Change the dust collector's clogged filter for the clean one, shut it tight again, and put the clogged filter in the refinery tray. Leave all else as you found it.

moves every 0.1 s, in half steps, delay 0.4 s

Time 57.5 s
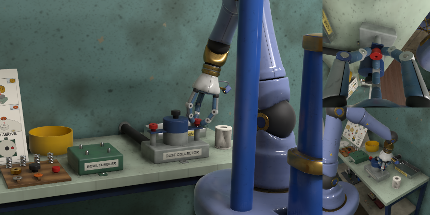C513 R532606664475596489513493401023t500480646i517510647m483509646e558503601

R500498502529386513500t500506497i491489494m510497495
R498500502529386513500
R498500502531386513500i492489495m510498496
R498498502531386513500
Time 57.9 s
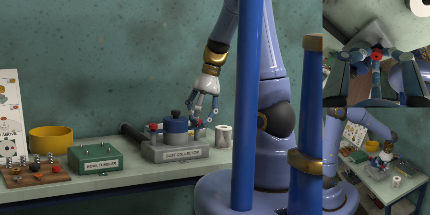C513 R532606664476596490577513437023t500480646i516512646m483508646e559503602

R498498502529386513500i492488495
R498500502529386513500
R496500502529386513500
R496500502529386513500
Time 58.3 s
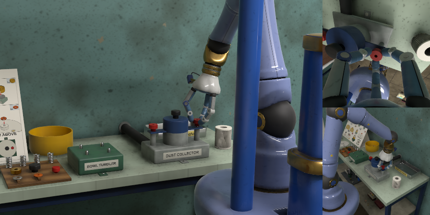C513 R532606664476597490595526519022t500480646i516512646m484508645e561502602

R496500502529386515500m509499498
R496500500529386515500
R496502500529386513500
R496502498529386513500
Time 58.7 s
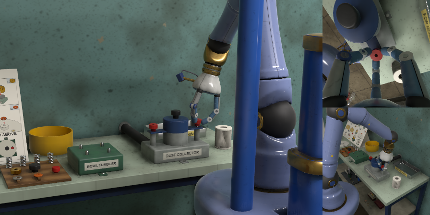C513 R532605664476597490545521587022t500480646i517510647m484508645e563502602

R496502498529386513500i489492493
R496502498529386513500
R496502498529386513500
R496502498529386513500
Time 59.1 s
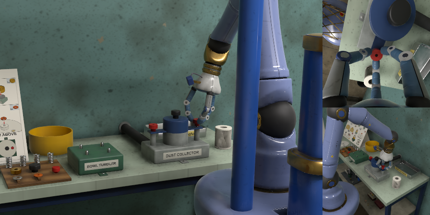C513 R532605664476596490464501593022t500481645i518509647m484509645e564502603

R496502498529386513500m511498496
R496502498529384513500
R498502498529384513500
R498502498529386513500
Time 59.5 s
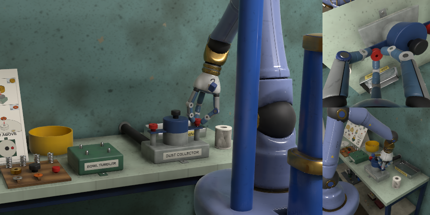C513 R532605664476596490408480534022t500482644i517510647m484509646e566502603

R498502498529386513500
R498502498529386513500i490493495m511498495
R500502498529388513500
R500502498521420508500
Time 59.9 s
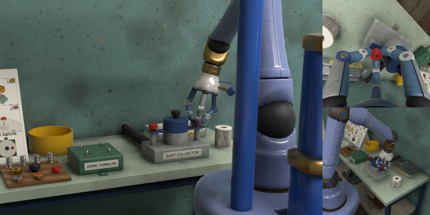C513 R532605664476596490418474450022t500482644i517509646m484509647e567502604

R500502500510464503500
hold
hold
R500502500500500502500t500504499i494496498m508498496
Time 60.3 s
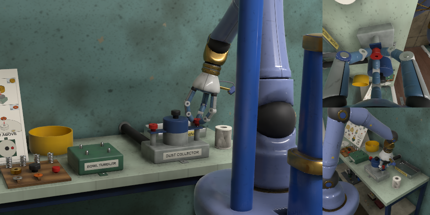C513 R532605664475596490483485403022t500481645i516509645m483509647e568502604

Rt500501500i499499500m502500499
Rt500499500i501500500m499500500
Rt500498500i501500500m499501500
Rt500498500i501500500m499501500
Rt500498500i501501500m499501500
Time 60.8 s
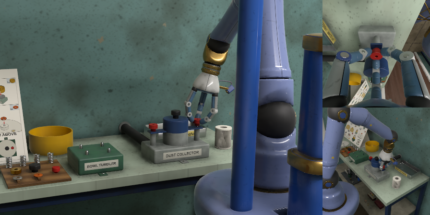C513 R532605664476597490491487401022t500481645i516509645m483509647e569502604

hold
Rt500500499
R500498500496512498500m499501500
R500494500486550495500t500499501i502500501m498502500
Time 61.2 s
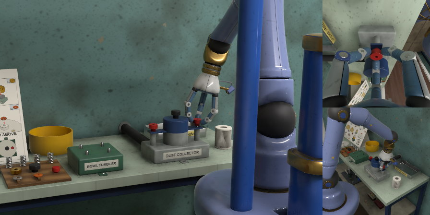C513 R532605664475596490491487401028t500478646i518511645m481510647e569502604

R500490500479582492500t500498502i502501501
R502486500475596490500t500498501i502501501
R502488500477600486500
R498498498486602477500t500499500i501501500
R494506495493602467500
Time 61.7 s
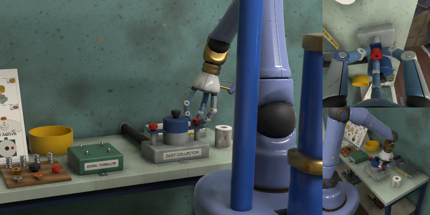C513 R532605664475596490467482407030t500477646i519511646m479512647e568502604

R492512495501602464500
R494514497505590468500t500503500i497498500m504497499
R496508500504554482500t500504500m505497499
Rt500505500i497498500
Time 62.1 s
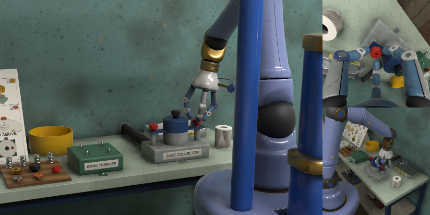C513 R532603664483598493412482457033t500476646i521512646m479512647e567502601

R500500500500502498500t500502500m501500500
Rt500502499i497499499m504497498
Rt500503498i495497498m506496497
R500500500500490500500t500505498i494497498m507495497
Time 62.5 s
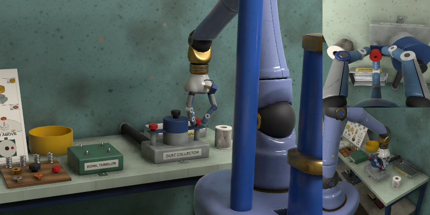C513 R531606664500600500400500507027t500478646i519510646m482511647e563502600

R502498498500458500500t500506498i494497498m508495497
R502498498500430500500i494496497m509495496
R500500500500418500500t500507497i493495496m511495495
R500500500500416500500t500508497i492493496m513494494
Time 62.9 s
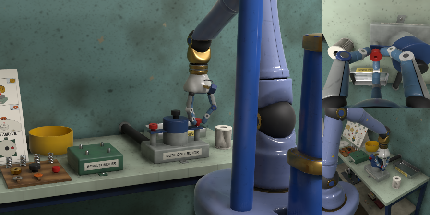C513 R531606664500600500400500506024t500479646i516509646m483510646e563502600

R500498500500416500500t500509496i491493495m514493494
R500496500500426500500t500510496i490492494m514493493
R500492500500456500500
R500490500
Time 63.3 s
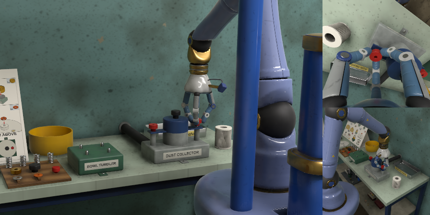C513 R531606664500600500410500457022t500480646i515510645m483510646e564502601

Rt500508497i492495496m509494495
Rt500507497i493496497m508495496
hold
hold
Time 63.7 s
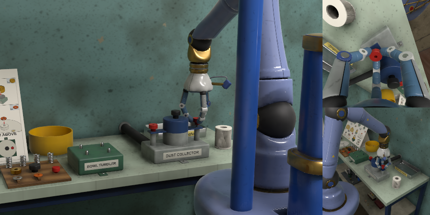C513 R531605664500600499436499423022t500480646i516508645m484510646e564502601

R504482498500512500500
R508466499500530500500
R516462497500560500500
R522468496500588500500
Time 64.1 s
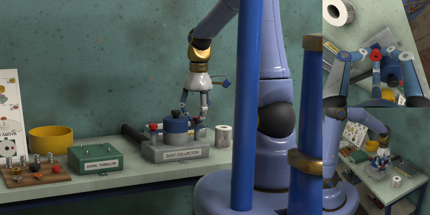C513 R531604664500600500436499423022t500480646i516509646m484510646e564502600

R528476496500606500500t500509496i490495495m510493495
R529482494500612500500t500510496i489494494m511492494
R528492496498612500500m512492494
R528500496498612500500i489493494
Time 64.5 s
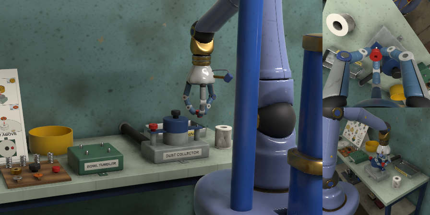C513 R534598663500600500415500448022t500480646i516509646m484510646e566501597

R528512496500614500500
R529524494500612500500
R529546494500612502500
R528568496500608502500
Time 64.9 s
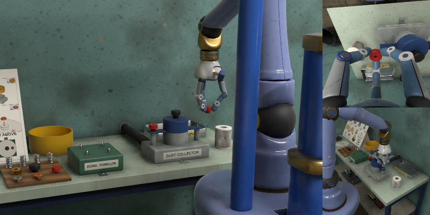C513 R540595662500600500404500527022t500480646i515509645m484509646e568500593

R522590498500590500500
R516604499500566500500
R510596499500538500500
R504578498500516500500
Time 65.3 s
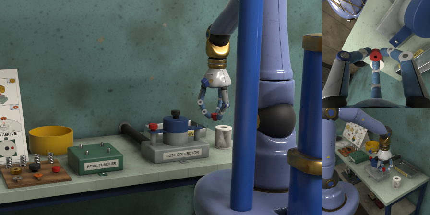C513 R546603661500600500456500590022t500480646i515509645m484509646e568500593

R500554500502504500500
R500534500t500508497i492495496m509494496
R500516500502500500500t500503499i497498499m503498499
Rt500499500i501500500m499500500
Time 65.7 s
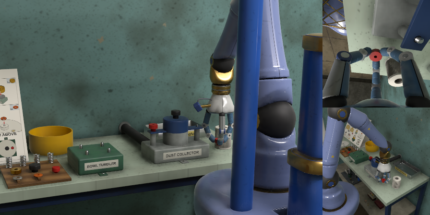C513 R549623661500600499496501600022t500480646i515509645m484509646e565502603

Ri501501500m499501500
Rt500498500i502501500m499501500
Rt500498500i502501500m498501500
Rt500495500i504502500m495503500
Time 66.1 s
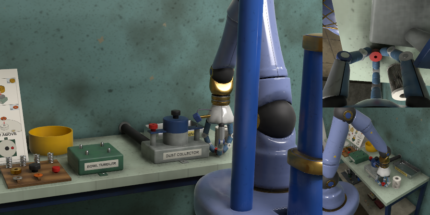C513 R549629661500600500498500600023t500480646i516509646m483510646e563504609

Ri505503501
hold
hold
hold
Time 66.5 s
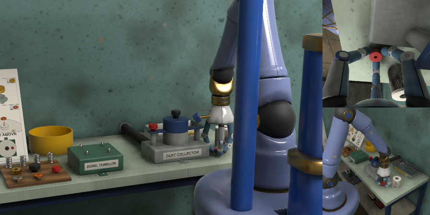C513 R549629661500600500497500600028t500477646i518510646m481511646e563505609

Ri501501500
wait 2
R500482500t500501500i498499500m502499500
R500460500t500505499i493496498m506496498
R500440498t500501500i498499500m502499500
R498426498500502500500t500505499i494496498m506497498
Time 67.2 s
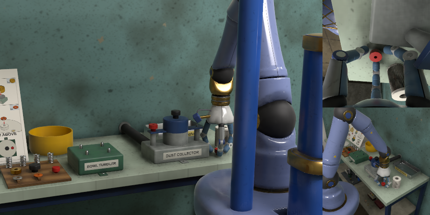C513 R549629661500600500497500600037t500473646i523513646m477513646e563505609

R488406495504514502500t500499501i503501501m498501501
R474392494512530505500
R451396486519556512500
R427408480525580516500t500499500
